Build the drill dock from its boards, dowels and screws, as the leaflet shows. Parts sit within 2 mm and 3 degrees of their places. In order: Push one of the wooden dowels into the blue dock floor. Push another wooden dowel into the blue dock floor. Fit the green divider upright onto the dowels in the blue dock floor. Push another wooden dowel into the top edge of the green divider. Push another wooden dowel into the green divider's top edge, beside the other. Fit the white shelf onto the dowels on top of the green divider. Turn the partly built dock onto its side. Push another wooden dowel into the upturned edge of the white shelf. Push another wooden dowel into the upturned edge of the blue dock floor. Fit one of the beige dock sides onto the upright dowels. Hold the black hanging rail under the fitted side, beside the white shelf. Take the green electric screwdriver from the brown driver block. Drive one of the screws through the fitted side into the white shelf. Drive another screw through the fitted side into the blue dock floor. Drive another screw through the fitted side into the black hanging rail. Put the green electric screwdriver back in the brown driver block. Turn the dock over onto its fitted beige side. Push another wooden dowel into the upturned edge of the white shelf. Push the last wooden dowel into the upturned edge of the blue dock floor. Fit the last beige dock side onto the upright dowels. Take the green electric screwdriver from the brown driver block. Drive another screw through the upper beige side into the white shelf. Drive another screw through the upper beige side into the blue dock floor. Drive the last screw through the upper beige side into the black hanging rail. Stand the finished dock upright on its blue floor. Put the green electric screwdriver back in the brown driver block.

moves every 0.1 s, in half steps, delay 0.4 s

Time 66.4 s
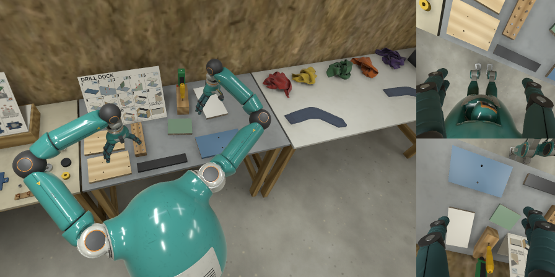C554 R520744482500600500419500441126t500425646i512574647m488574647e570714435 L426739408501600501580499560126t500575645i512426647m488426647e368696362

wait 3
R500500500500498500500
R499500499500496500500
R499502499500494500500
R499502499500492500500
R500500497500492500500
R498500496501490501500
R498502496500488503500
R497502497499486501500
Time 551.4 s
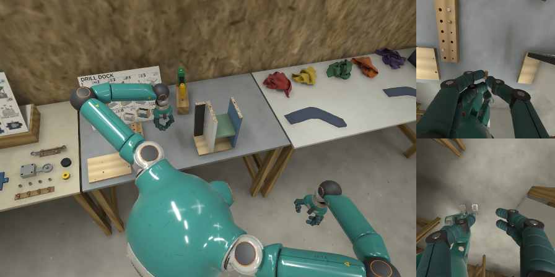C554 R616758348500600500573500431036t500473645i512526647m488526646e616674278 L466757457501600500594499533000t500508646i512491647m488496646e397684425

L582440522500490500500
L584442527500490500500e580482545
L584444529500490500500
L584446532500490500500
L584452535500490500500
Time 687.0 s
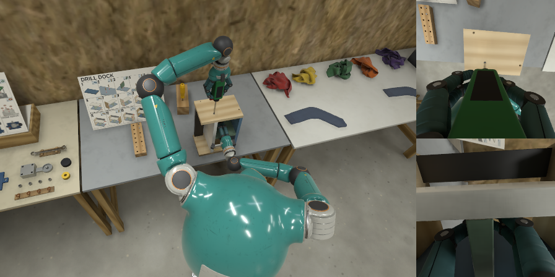C554 R532770469473500596500400500009t500486645i512512646m488511646e619757390 L523700459501600501595499530035t500525645i512473646m488474646e461660420

hold
hold
L499536504
hold
L499536504497504500500
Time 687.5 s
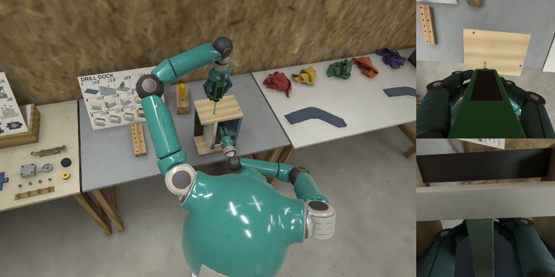C554 R532770469473500596500400500009t500486645i512512646m488511646e619757390 L523701459501600501595499530035t500525645i512473646m488474646e461661420

hold
hold
hold
L499536501
hold
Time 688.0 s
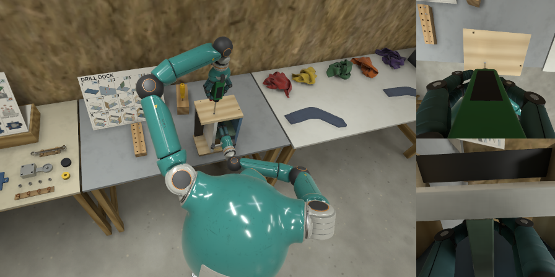C554 R532770469473500596500400500009t500486645i512512646m488511646e619757390 L523701459501600501595499530035t500525645i512473646m488474646e461661420

hold
L499536504
hold
hold
hold
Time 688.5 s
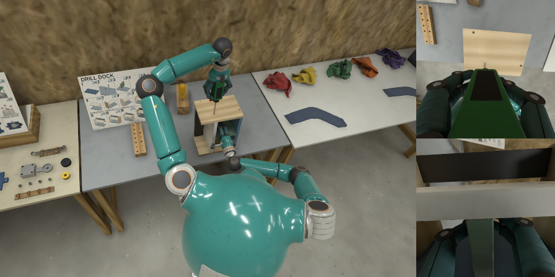C554 R532770469473500596500400500009t500486645i512512646m488511646e619757390 L523702459501600501595499530035t500525645i512473646m488474646e461661420

L500536503
hold
hold
hold
hold
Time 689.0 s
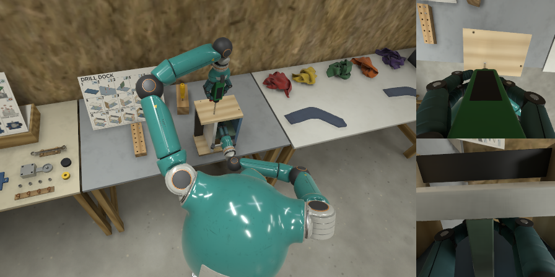C554 R532770469473500596500400500009t500486645i512512646m488511646e619757390 L523702459501600501595499531035t500525645i512473646m488474646e461661420

hold
L499510501
L495480503
L479442505
L459410507
L438418512e492478476
L418446520e480478471
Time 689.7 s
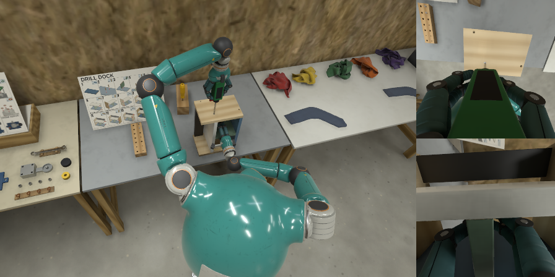C554 R532770469473500596500400500009t500486645i512512646m488512646e619757390 L523702459501600500595499530035t500526645i512474646m488474646e461661420

L402476525e466488469
L394500526499502501500e456500471
L391516526e452514479
R500500500 L395530527e454526488
L397540528e453532487
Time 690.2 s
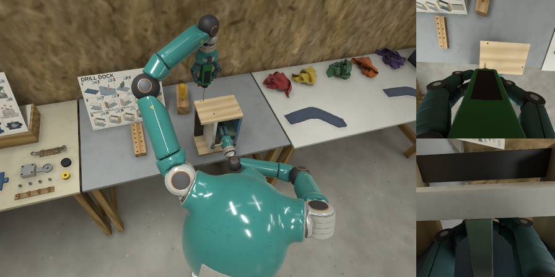C554 R532769469472500596500400500009t500485645i512511646m488511646e619757390 L506683463501600500596499529035t500526645i512474646m488474646e458656415

L398548527499502501500e458532490
L401554524e460532488
Re500492503 L406558524e463530488
L411568522e467534492
L413568522e471530490
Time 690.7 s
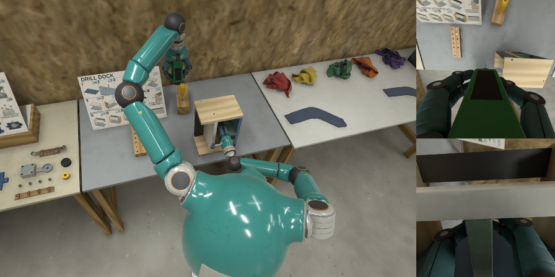C554 R532769469472500596500400500009t500485645i512511646m488511646e619757390 L477690470501600500596499528035t500526645i512474646m488474646e445660410

L418576520
L420576520500502500500
L425584518
L429586517
L434590516
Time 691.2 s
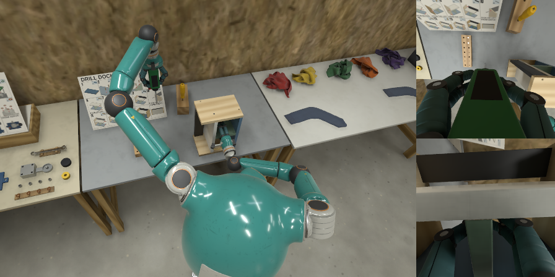C554 R532769469473500596500400500009t500485645i512511646m488511646e619756391 L451707477501600500596500527035t500526645i512474646m488474646e436669407

L441596515
L451602513
L461602511
L472594507
L482584505
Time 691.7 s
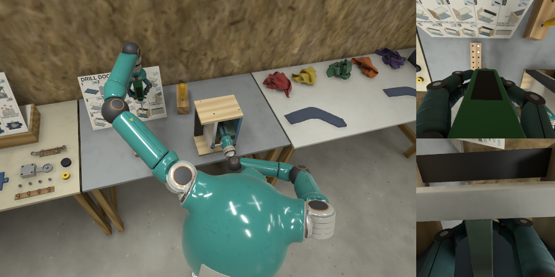C554 R532769469472500596500400500009t500485645i512511646m488511646e619756391 L431731482501600499597500526035t500526645i512474646m488474646e431678407

L493564502
L497542500
L499520499
hold
L501498499
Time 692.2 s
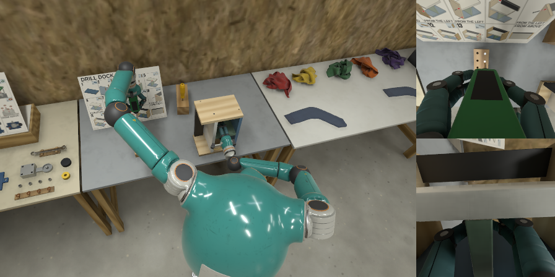C554 R532770469472500596500400500009t500485645i512511646m488511646e619756391 L423757484500600499597500526035t500526645i512474646m488474646e430687411

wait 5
L501500499
hold
hold
hold
hold
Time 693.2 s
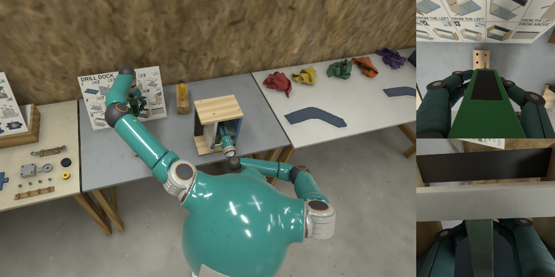C554 R532770469472500596500400500009t500485645i512511646m488511646e619756391 L423762484500600500597500526035t500526645i512474646m488474646e430689411

L500500497501498499500
L500502494
L500502494501498499500
L498504496
L500504497499498499500
L501506499
L501506499
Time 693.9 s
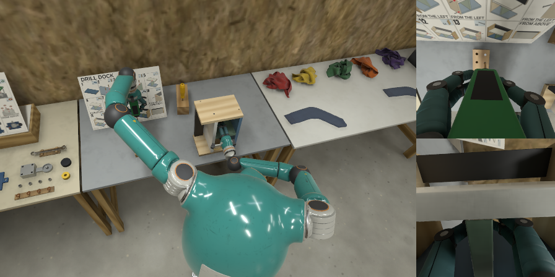C554 R532770469472500596500400500009t500485645i512511646m488511646e619756391 L423763484501600500596499527035t500526645i512474646m488474646e429689410

L500504500
L500504500
hold
L499506499
hold
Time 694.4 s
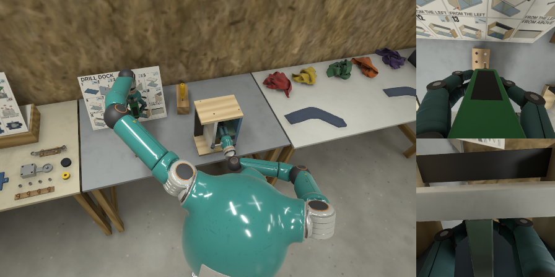C554 R532770469472500596500400500009t500485645i512511646m488511646e619756391 L423764483502600500596498528035t500526645i512474646m488474646e429690410

hold
hold
hold
hold
hold
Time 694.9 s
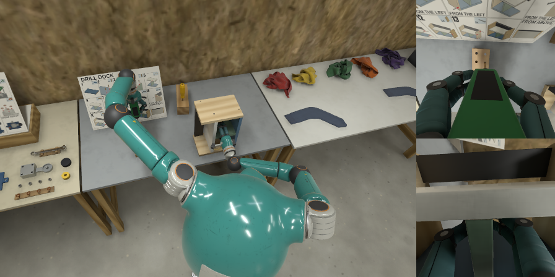C554 R532770469472500596500400500009t500485645i512511646m488511646e619756391 L423764483502600500596499528035t500526645i512474646m488474646e429690411

hold
hold
hold
hold
hold
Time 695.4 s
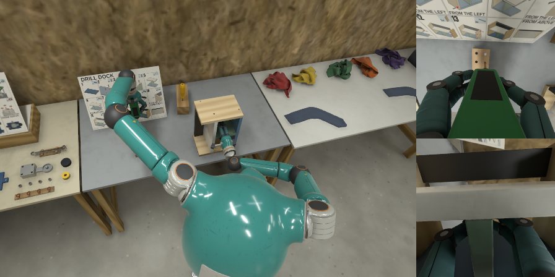C554 R532770469472500596500400500009t500485645i512511646m488511646e619756391 L423765483502600500596498528035t500526645i512474646m488474646e429690411

hold
hold
hold
hold
hold
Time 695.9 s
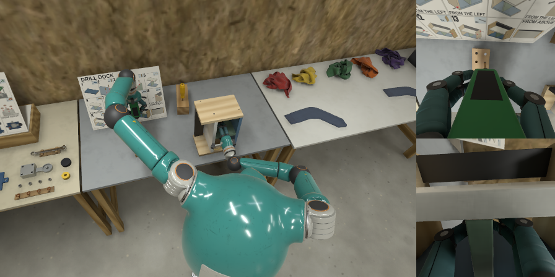C554 R532770469472500596500400500009t500485645i512511646m488511646e619756391 L423765483502600500596498528035t500526645i512474646m488474646e429690411

hold
hold
Ri500467479
hold
L500496500
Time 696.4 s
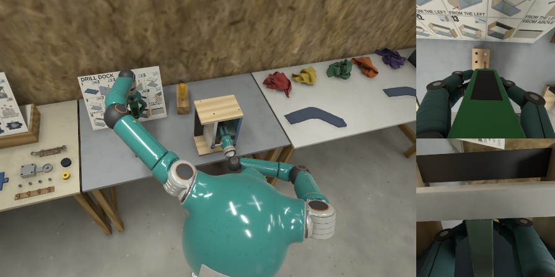C554 R532770469472500596500400500009t500485645i512511646m488511646e619756391 L423765483502600500596498528035t500526645i512474646m488474646e429690411

L500486500
L500468500
L501448499
L504430498e502472491
L507408498
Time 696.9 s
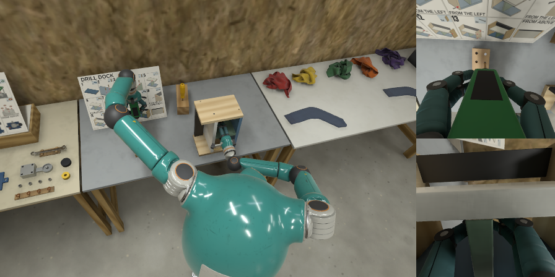C554 R532770469472500596500400500009t500485645i512511646m488511646e619756391 L423765483502600499596499528035t500526645i512474646m488474646e429690411

L513394498
L521388497
L531392495
L542394495
L552398493
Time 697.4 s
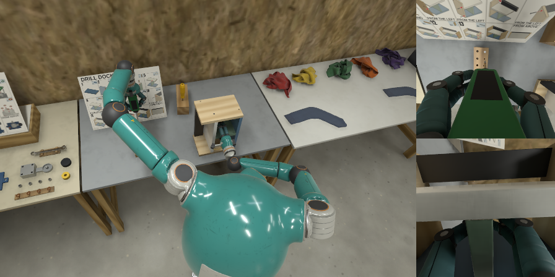C554 R532770469473500596500400500009t500485645i512511646m488511646e619756391 L424749483502600500596498528035t500526645i512474646m488474646e429685409

L560404492e526462504
L569412492
L577418491
L584426490499500501500
L591432488
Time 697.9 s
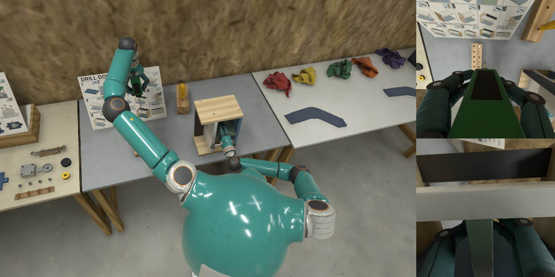C554 R532770469473500596500400500009t500485645i512511646m488511646e619756391 L433720481502600500596498528035t500526645i512474646m488474646e432677408

L594440488500500500500
L599448489
L603454487
L606462487e546472514
L608466487500500500500e552470514
